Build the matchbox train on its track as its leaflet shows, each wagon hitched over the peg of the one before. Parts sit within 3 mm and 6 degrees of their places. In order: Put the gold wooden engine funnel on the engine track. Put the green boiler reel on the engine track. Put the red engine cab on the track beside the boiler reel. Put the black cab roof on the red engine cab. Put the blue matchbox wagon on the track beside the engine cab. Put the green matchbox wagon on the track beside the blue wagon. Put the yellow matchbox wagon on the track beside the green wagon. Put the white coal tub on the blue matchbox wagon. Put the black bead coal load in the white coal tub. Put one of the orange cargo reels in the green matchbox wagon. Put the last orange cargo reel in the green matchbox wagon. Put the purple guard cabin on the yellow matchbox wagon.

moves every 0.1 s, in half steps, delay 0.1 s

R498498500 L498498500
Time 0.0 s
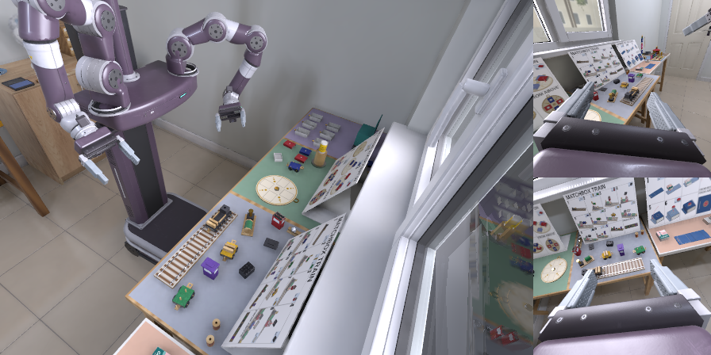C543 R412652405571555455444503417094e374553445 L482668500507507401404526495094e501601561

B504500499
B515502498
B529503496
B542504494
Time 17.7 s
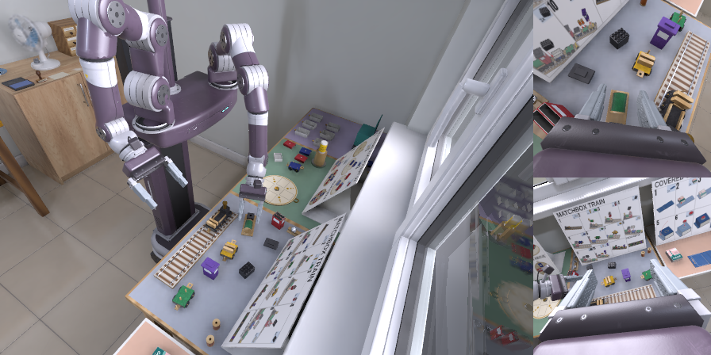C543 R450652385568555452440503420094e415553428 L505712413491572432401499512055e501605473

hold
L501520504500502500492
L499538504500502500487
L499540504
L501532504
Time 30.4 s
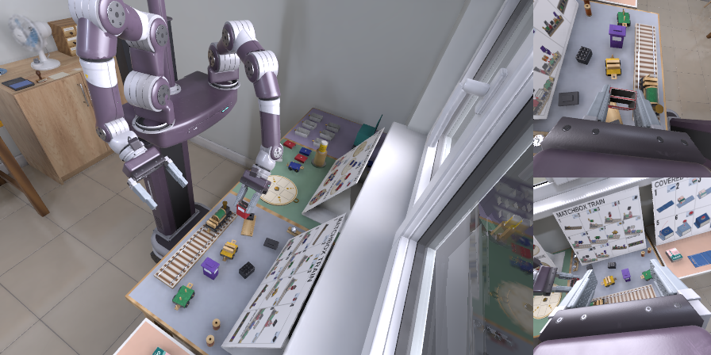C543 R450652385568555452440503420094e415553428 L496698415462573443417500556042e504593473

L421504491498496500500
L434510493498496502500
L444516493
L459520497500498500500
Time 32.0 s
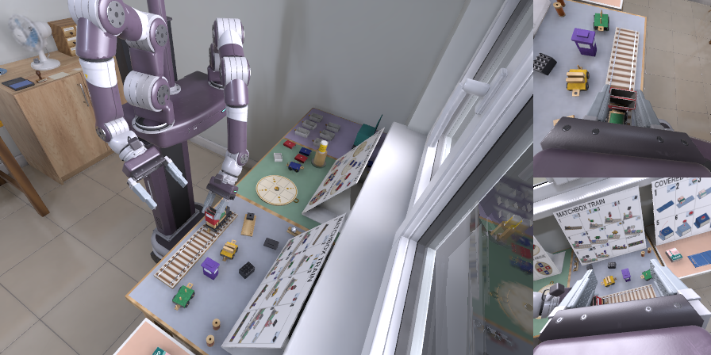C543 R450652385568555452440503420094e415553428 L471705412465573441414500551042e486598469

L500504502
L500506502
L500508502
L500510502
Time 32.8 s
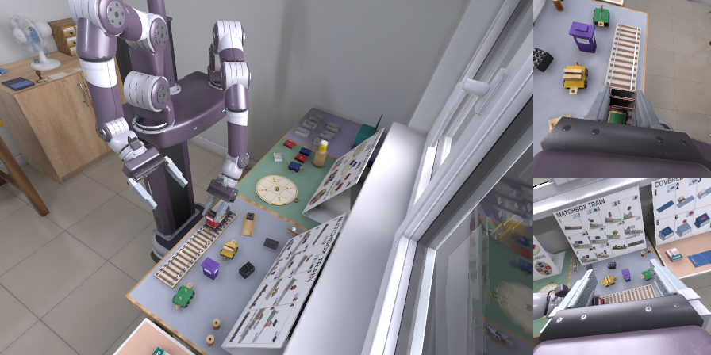C543 R450652385568555452440503420094e415553428 L471708412464572441414499551042e486602469

L500508502
hold
hold
hold
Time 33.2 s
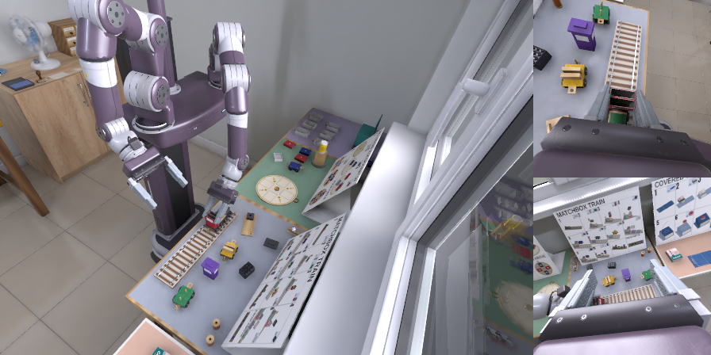C543 R450652385568555452440503420094e415553428 L471710412464572441414499551042e487604468

hold
hold
L500498502500500500515
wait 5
L498494502
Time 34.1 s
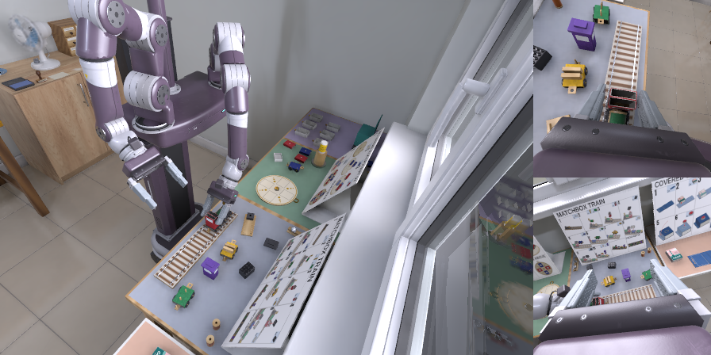C543 R450652385568555452440503420094e415553428 L471710412464573441414499551057e487604468

L498488502
L500480502
L500472502
L506462501
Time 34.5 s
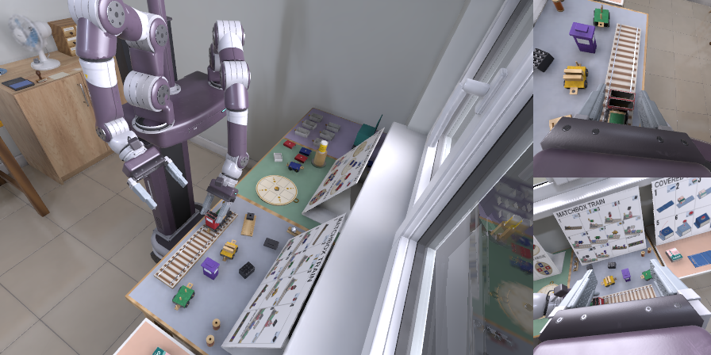C543 R450652385568555452440503420094e415553428 L471707412465573441414499551057e486601469

L516458497500498500500
L547460488498496500500
L578466481498494500506
L593480476498492500500
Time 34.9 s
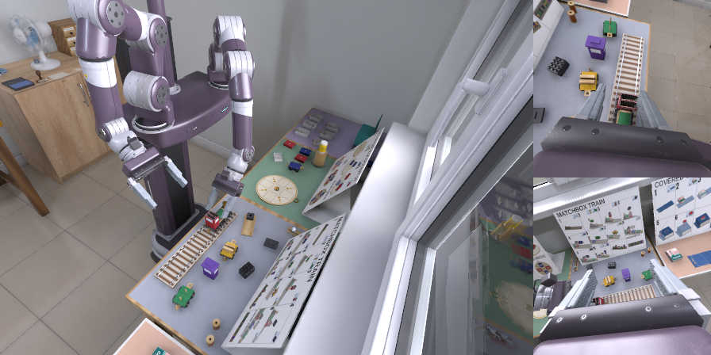C543 R450652385568555452440503420094e415553428 L478698410466572440413500549057e489594470

L597494475498492500509
L597506475498492500500
L597514475498490500506
L595522476496490501500
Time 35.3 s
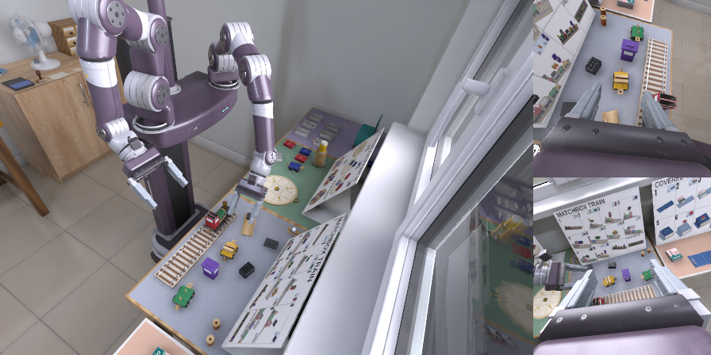C543 R450652385568555452440503420094e415553428 L500698404469571437410499544077e502596470

L591528476496490501500
L586540479496490501500
L578550483496490499500
L555554489498492498500
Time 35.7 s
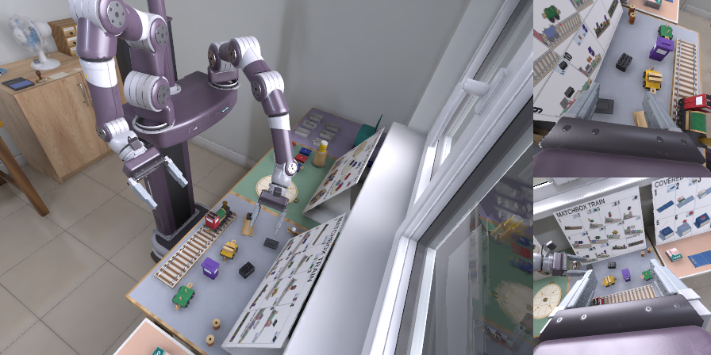C543 R450652385568555452440503420094e415553428 L520706399472569434407499538076e513608470

L532552495498494498500
L514534498
L502516500
hold
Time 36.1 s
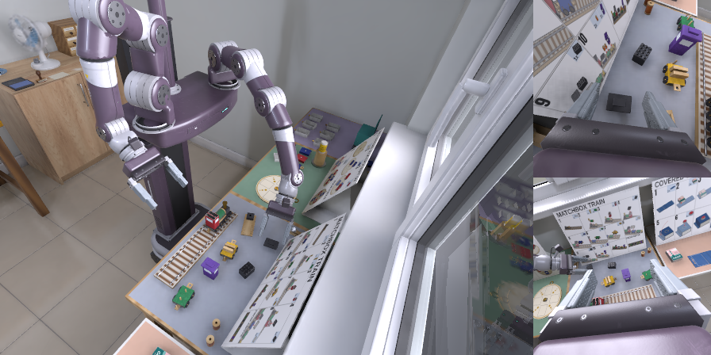C543 R450652385568555452440503420094e415553428 L526715397474569432406499535076e516622471

hold
hold
hold
hold
L499516504500498500491
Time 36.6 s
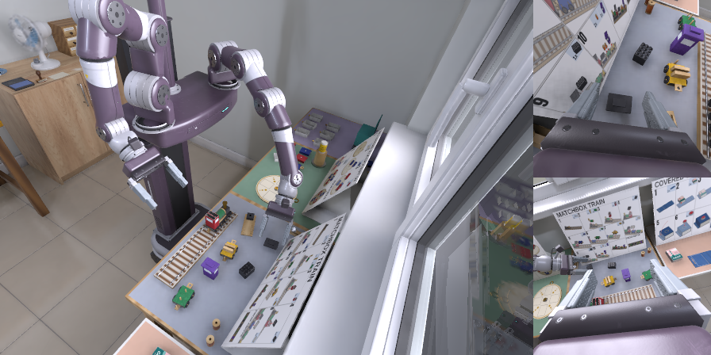C543 R450652385568555452440503420094e415553428 L526716397475569432406500534076e516623471

L499532504500498500486
L498532502
L500526502
L500514502
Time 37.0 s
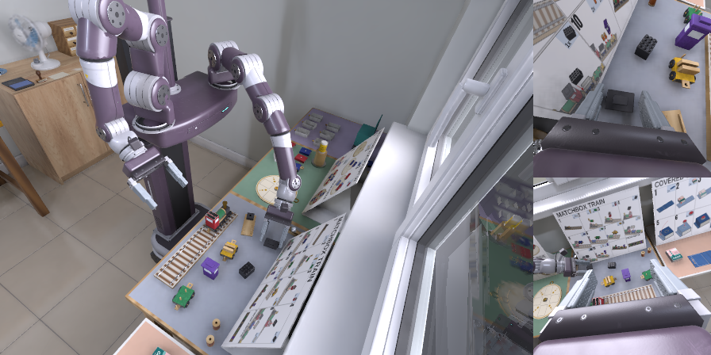C543 R450652385568555452440503420094e415553428 L526722397475569432406500534062e515628472

hold
hold
L500498502500500498482
hold
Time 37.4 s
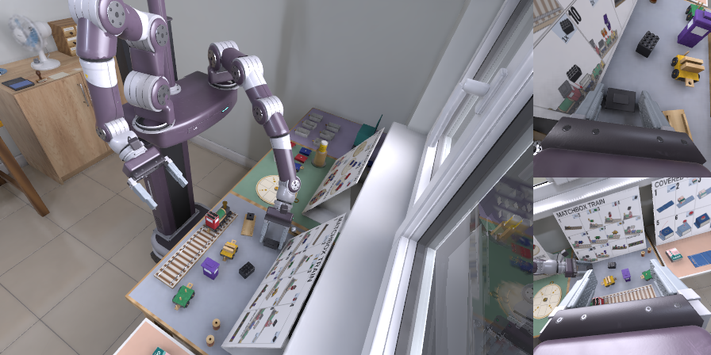C543 R450652385568555452440503420094e415553428 L526724397476569432406500534062e515631472

hold
hold
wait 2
L498492502
L498486502
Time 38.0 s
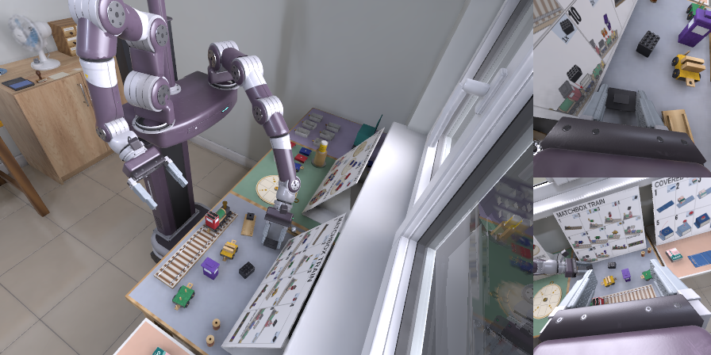C543 R450652385568555452440503420094e415553428 L526723397476569432406500534049e515631472

L495470505
L487452506500502502500
L463440510500506502500
L440436516500508500500
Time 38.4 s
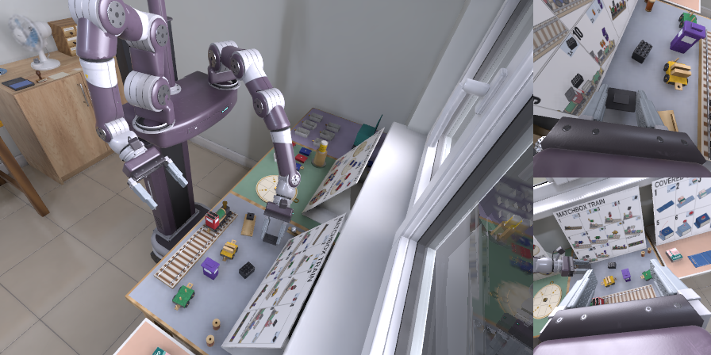C543 R450652385568555452440503420094e415553428 L524716398475569432406500534049e515623471

L424440521500510500500
L413452523500512502500
L409462526500512502500
L409470526500510502500
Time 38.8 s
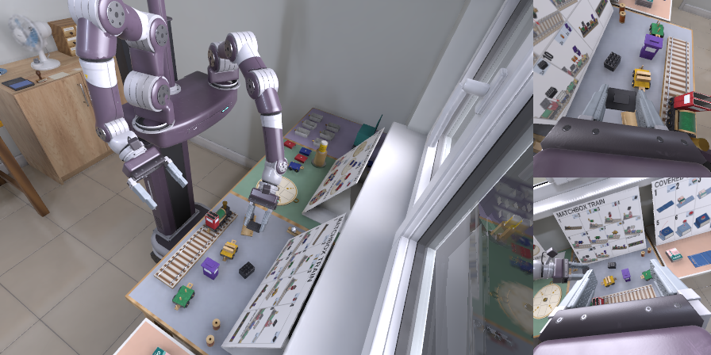C543 R450652385568555452440503420094e415553428 L507704402471569434409501540049e508607471

L409476526500510502500
L411482525500510502500
L419488524500508502500
L427492523500508502500
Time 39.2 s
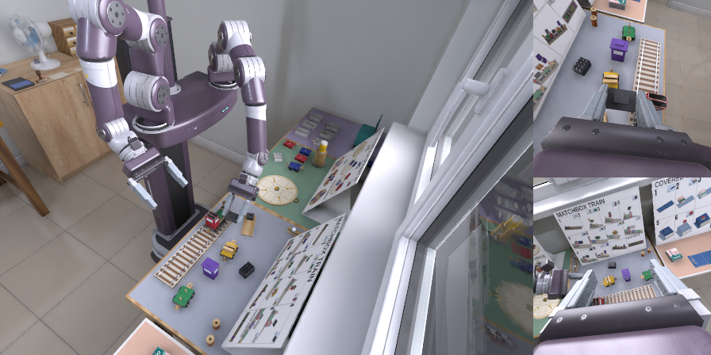C543 R450652385568555452440503420094e415553428 L488700407467569436411500546049e498598471

L436496519500508500500
L446500515500506500500
L456506514
L467510512500504502500e485508492
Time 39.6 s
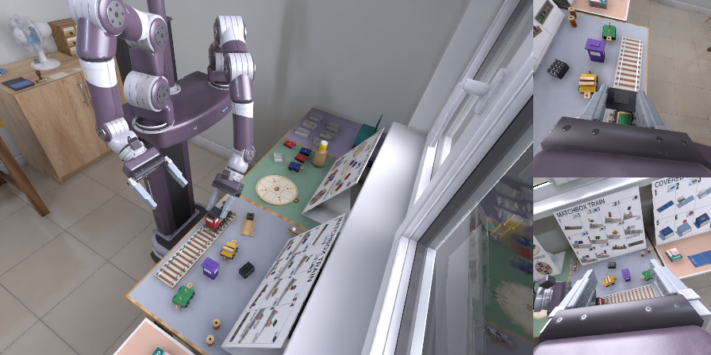C543 R450652385568555452440503420094e415553428 L474700411464569437413500550049e490596471

L481510507e492508491
L492508503498500500500e495508495
hold
hold
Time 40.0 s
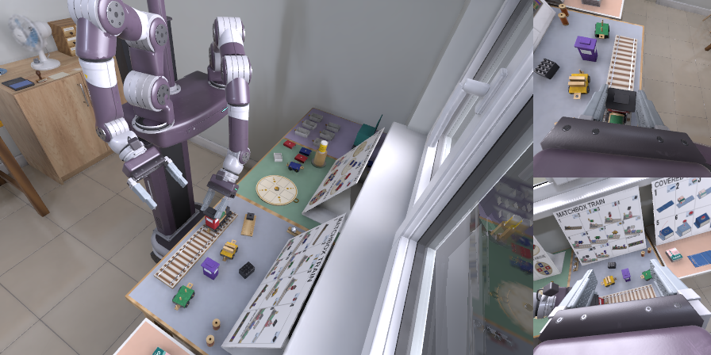C543 R450652385568555452440503420094e415553428 L471702412463569437414500551049e487598470

hold
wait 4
L500500502
L501502504502500500500
L501504504
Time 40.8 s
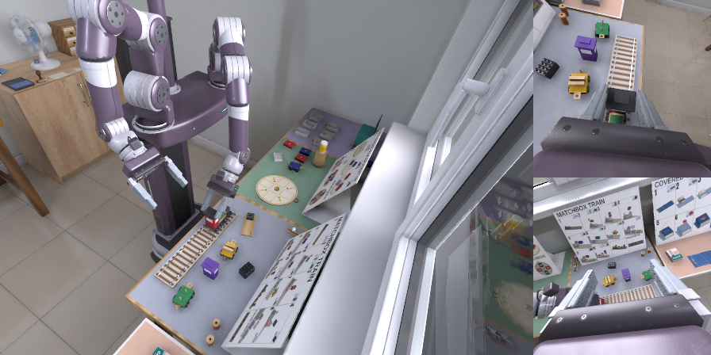C543 R450652385568555452440503420094e415553428 L471702412463569437414500551049e487598470

L498506502
L500506502
L500506502
L500508502
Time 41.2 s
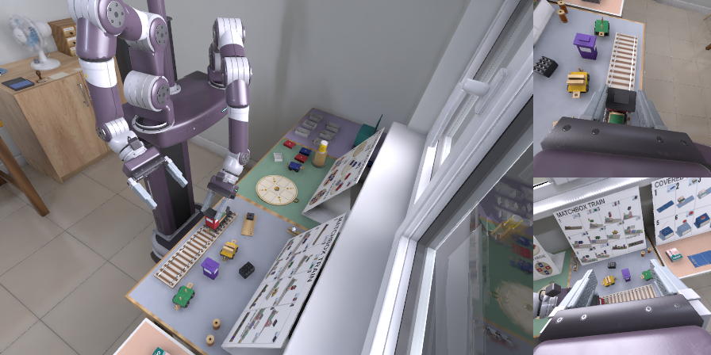C543 R450652385568555452440503420094e415553428 L471704412463569438414500551049e487599470

L500506502
L500504502
L500502502
hold
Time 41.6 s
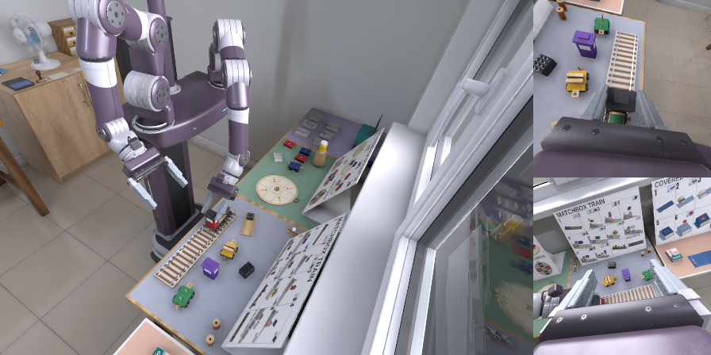C543 R450652385568555452440503420094e415553428 L471705412463569438414500551049e487600469

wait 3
L498502502500500502515
hold
L500500502
hold
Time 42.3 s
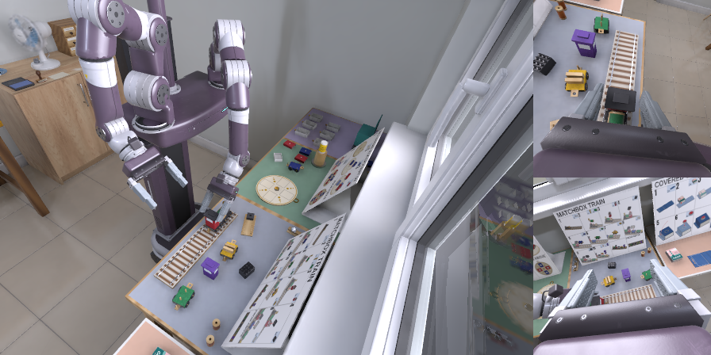C543 R450652385568555452440503420094e415553428 L471706412463569438414499551064e487601469

hold
hold
L498494502
L498488502
L500478502
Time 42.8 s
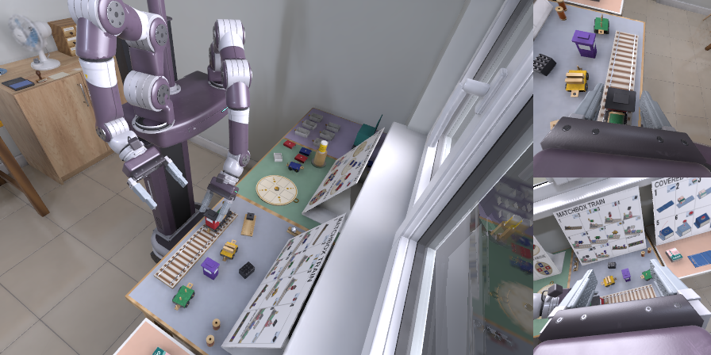C543 R450652385568555452440503420094e415553428 L471705412463569438414499551064e487601469

L501472506
L494476538500502500500
L490482573500504498500
L490490593502506498500
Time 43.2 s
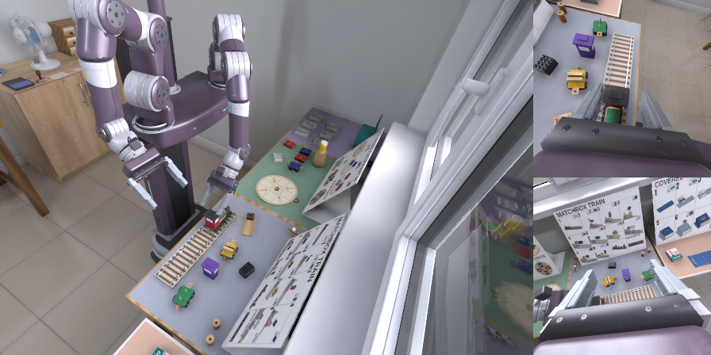C543 R450652385568555452440503420094e415553428 L470700418462569438414499551064e487595471

L491502603504508499500
L497514604506508499500
L503526603506506497500
L514540595507502495500
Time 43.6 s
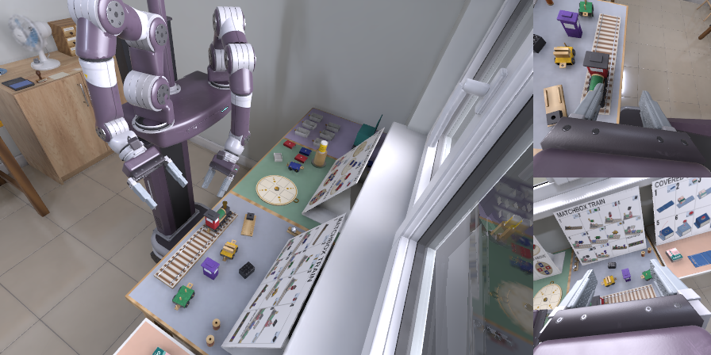C543 R450652385568555452441503420094e415553427 L469701440461572442417500555064e489592478

L527552589509498494500
L546554577511492494500
L563552570513484492500
L576538564515480491500
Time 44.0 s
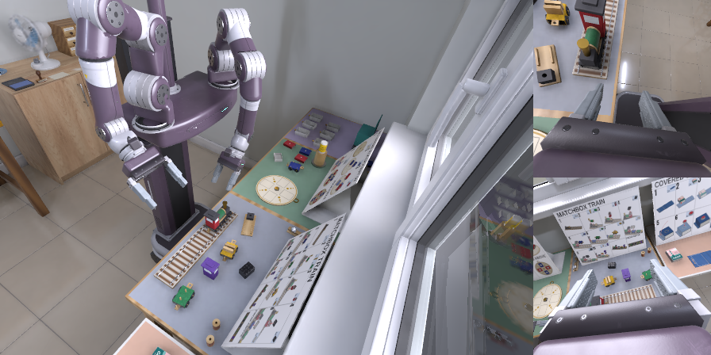C543 R450652385568555452440503420094e414553427 L477712458467577446415500552064e498599484

L584520563515478493500
L585500560515480491500
L585484560515484491500
L580470563515486493500
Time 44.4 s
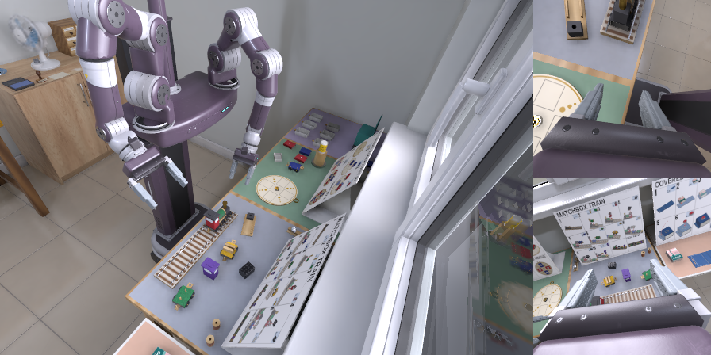C543 R450652385568555452441503420094e414553427 L496715471479584450408500539064e511600495

L574460564513486496500
L568454567510484496500
L563452570508482497500
L557450573506478499500
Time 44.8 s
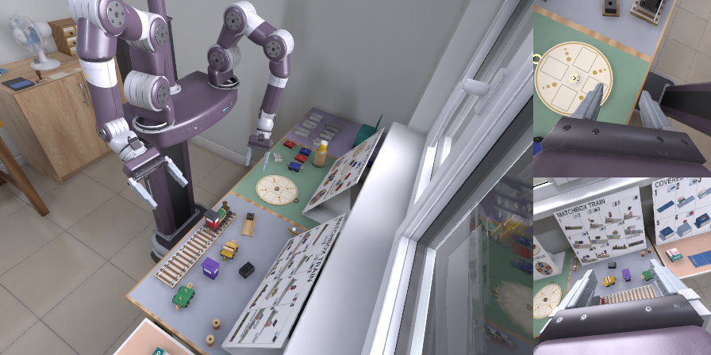C543 R450652385568555452441503420094e414553427 L511706486487588454404500528064e521589510

L552450576502476500500
L544454582498474500500
L537458585496472501500
L532462590492470499500
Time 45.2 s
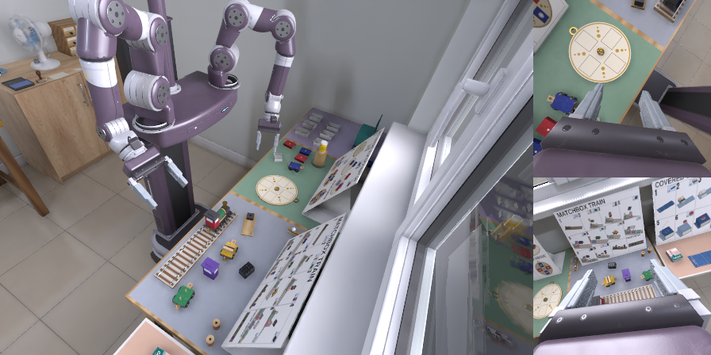C543 R450652385568555452441503420094e414553427 L522696504496588452400500509064e525577529

L526466593490468500500
L518476596488468500500
L513484597486468498500
L505494599486468498500
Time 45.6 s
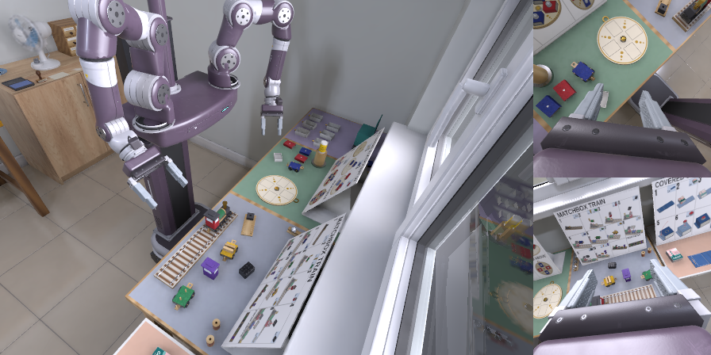C543 R450652385568555452441503420094e414553427 L526689524508583445401500485064e522573553

L496500598487468496500
L492504597487468496500
L489506599489466496500
L483508602493466497500
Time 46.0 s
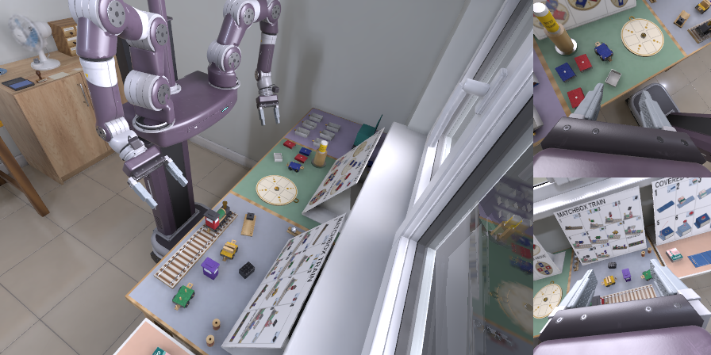C543 R450652385568555452441503420094e414553427 L526689546525576440408500461064e511576577

L480508599495470497500
L485506576498480498500
L490502546500490500500
L495500521
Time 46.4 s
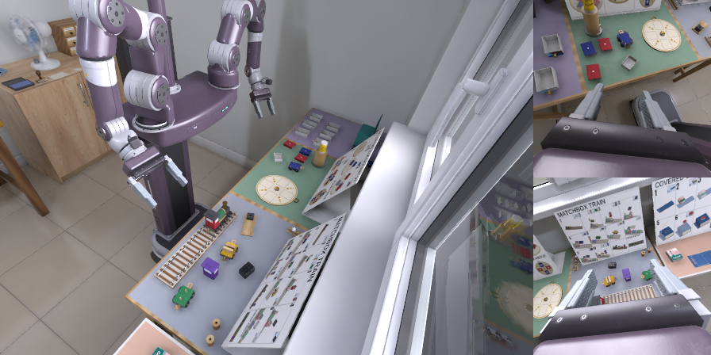C543 R450652386568554451440503420094e414553427 L522690564538572442417500445064e498581591

hold
hold
hold
L500500500
hold
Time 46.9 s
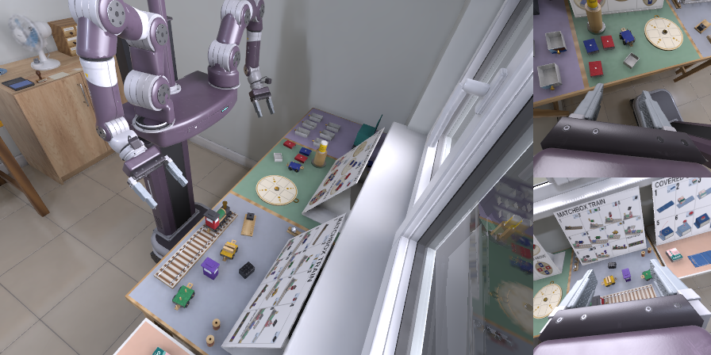C543 R450652385568555451440503420094e415553427 L522691566538573443417500444064e496581592

hold
R504502497502498500500
R510506496504496501500
R515510495507494503500
R523514494509492505500
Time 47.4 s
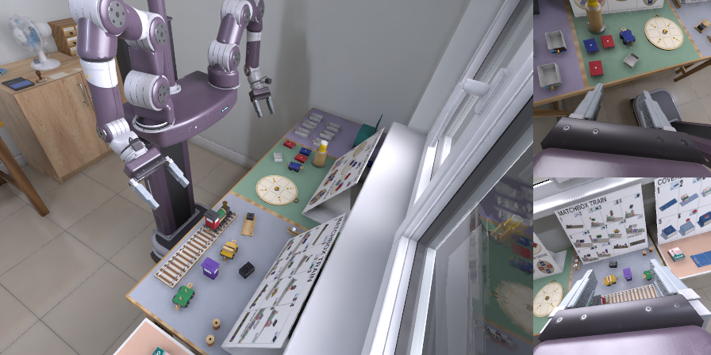C543 R451653385569556454442505419094e415553427 L522691566538573443417500444064e496581592

R531518493511488506500
R539520491512486508500
R547524490512484510500
R556526493514484512500
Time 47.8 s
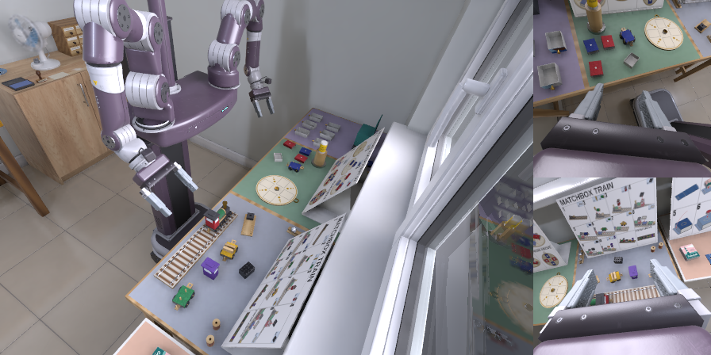C543 R459657384569563466450509414094e419554422 L522691566538573443417500444064e496581592

R566526495515484514500e545506480
R577528497513484516500e555510487 Le503498506
R587528501509484519500
R599528509507484519500
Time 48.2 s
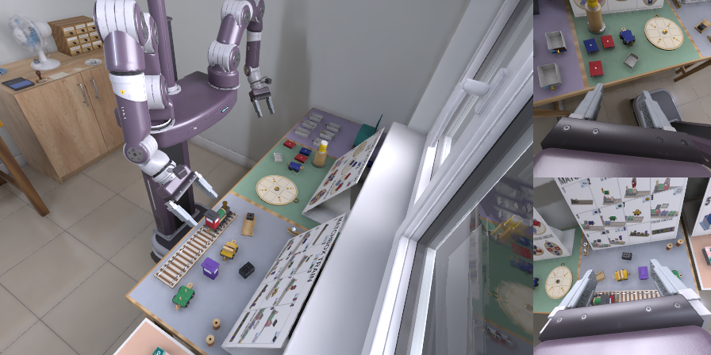C543 R474664383565574482460513409094e429556417 L522690566538573443417500444064e497581593

R611526520507484517500
R621524532503484518500
R629522545499486516500e589520523
R637520564498488513500e588524540 Le500500500
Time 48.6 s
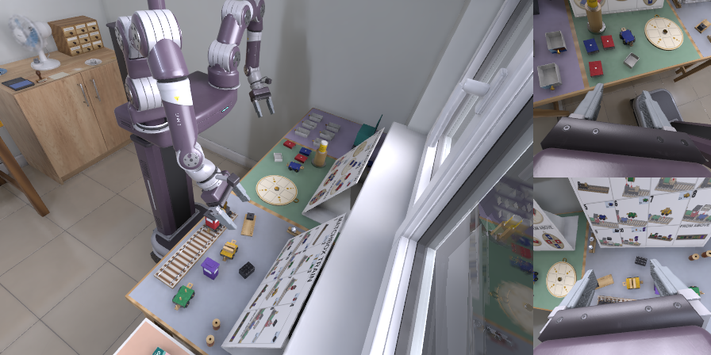C543 R499670388554584492469511405094e447558415 L522691566538573443417500444064e497581593

R640516584496488511500e590524552
R637512602493488509500e584524565 Le501500504
R632508619491492506500
R622506633490496500500
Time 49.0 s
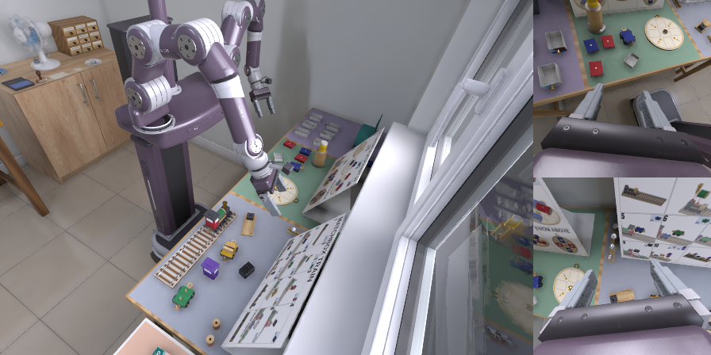C543 R530674407547588492476504403094e468564426 L522691566538573443417500444064e497581593

R612502643489500498500
R597498650489506496500
R582494657488508490500e537532609
R564492662489508486500e524530607
